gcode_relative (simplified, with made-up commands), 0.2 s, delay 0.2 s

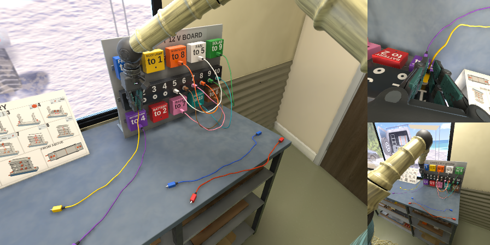R 915 -157 1058, 17 -2 -99, 12 99 0, 14. Camera 231 162 1439, 64 -54 -55, -66 -75 -3

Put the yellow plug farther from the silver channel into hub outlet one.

G91 G1 X0.1 Y0.2 Z0.0 A0.0 B0.0 C0.0 S0.0
